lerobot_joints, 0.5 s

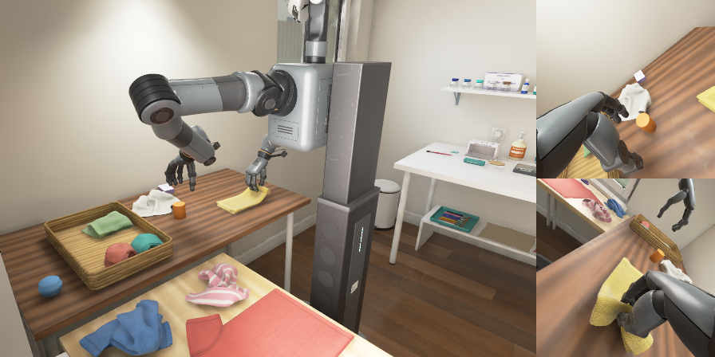R joints 27 61 -66 117 70 -42 -33, 399 -121 792, -1 -6 -100, 8 99 -6, 7, tips 17 37 122, 25 60 124, 6 61 124, -13 57 121. L joints 26 94 -73 139 6 -49 94, 422 251 912, 1 0 -100, -100 0 -1, 69, tips 17 -4 123, 27 -89 124, 6 -90 124, -16 -90 121. Torso joints 723. Base. Camera -561 910 1378, 61 -70 -36, -75 -66 2
{"right_j1.pos": 27.4, "right_j2.pos": 61.5, "right_j3.pos": -65.8, "right_j4.pos": 116.8, "right_j5.pos": 69.6, "right_j6.pos": -42.0, "right_j7.pos": -33.5, "right_grip.pos": 7, "right_thumb_x.pos": 17.4, "right_thumb_y.pos": 37.2, "right_thumb_z.pos": 121.8, "right_index_x.pos": 24.7, "right_index_y.pos": 60.4, "right_index_z.pos": 123.9, "right_middle_x.pos": 5.6, "right_middle_y.pos": 61.4, "right_middle_z.pos": 124.1, "right_ring_x.pos": -13.4, "right_ring_y.pos": 56.6, "right_ring_z.pos": 121.1, "left_j1.pos": 26.0, "left_j2.pos": 93.8, "left_j3.pos": -73.2, "left_j4.pos": 139.3, "left_j5.pos": 5.9, "left_j6.pos": -49.0, "left_j7.pos": 93.5, "left_grip.pos": 72, "left_thumb_x.pos": 16.6, "left_thumb_y.pos": -4.0, "left_thumb_z.pos": 123.3, "left_index_x.pos": 27.5, "left_index_y.pos": -89.4, "left_index_z.pos": 124.4, "left_middle_x.pos": 5.6, "left_middle_y.pos": -89.8, "left_middle_z.pos": 124.3, "left_ring_x.pos": -16.4, "left_ring_y.pos": -89.9, "left_ring_z.pos": 120.8, "t1.pos": 722.9, "forward.pos": 0.0, "left.pos": 0.0, "turn_left.pos": 0.0}

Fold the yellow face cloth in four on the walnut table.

{"right_j1.pos": 30.7, "right_j2.pos": 59.2, "right_j3.pos": -66.1, "right_j4.pos": 120.4, "right_j5.pos": 63.1, "right_j6.pos": -49.6, "right_j7.pos": -23.4, "right_grip.pos": 0, "right_thumb_x.pos": 18.5, "right_thumb_y.pos": 45.6, "right_thumb_z.pos": 118.8, "right_index_x.pos": 23.9, "right_index_y.pos": 54.7, "right_index_z.pos": 121.9, "right_middle_x.pos": 5.6, "right_middle_y.pos": 57.9, "right_middle_z.pos": 123.1, "right_ring_x.pos": -13.5, "right_ring_y.pos": 56.6, "right_ring_z.pos": 121.0, "left_j1.pos": 25.9, "left_j2.pos": 93.7, "left_j3.pos": -73.2, "left_j4.pos": 139.2, "left_j5.pos": 5.9, "left_j6.pos": -49.0, "left_j7.pos": 93.5, "left_grip.pos": 73, "left_thumb_x.pos": 16.7, "left_thumb_y.pos": -3.7, "left_thumb_z.pos": 123.3, "left_index_x.pos": 27.3, "left_index_y.pos": -89.6, "left_index_z.pos": 124.4, "left_middle_x.pos": 5.6, "left_middle_y.pos": -90.0, "left_middle_z.pos": 124.3, "left_ring_x.pos": -16.3, "left_ring_y.pos": -90.1, "left_ring_z.pos": 120.8, "t1.pos": 722.9, "forward.pos": 0.0, "left.pos": 0.0, "turn_left.pos": 0.0}
